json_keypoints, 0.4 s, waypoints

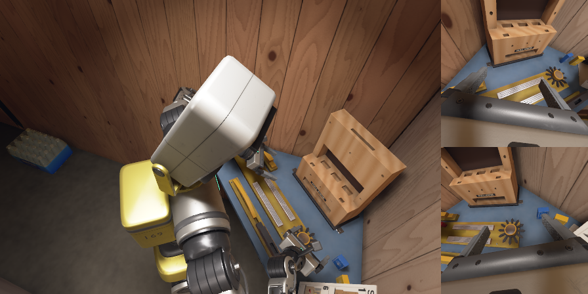R 390 -160 164, 75 30 -59, 37 -93 0, 110. L 389 160 164, 75 -31 -59, -38 -93 0, 110. Base. Camera 41 -332 1018, 15 59 -79, 97 -26 -1
{"right": {"points": [299.5, -195.7, 234.3, 365.5, -99.4, 163.6, 413.8, -220.1, 163.8]}, "left": {"points": [298.6, 196.7, 234.5, 364.1, 99.6, 164.4, 413.0, 220.1, 164.0]}, "base": [0.0, 0.0, 0.000]}

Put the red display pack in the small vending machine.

{"right": {"points": [297.8, -196.1, 233.3, 364.6, -99.4, 164.0, 413.0, -220.1, 164.2]}, "left": {"points": [298.2, 196.3, 234.4, 364.0, 99.5, 164.3, 413.0, 220.0, 164.6]}, "base": [34.6, 2.9, 0.171]}
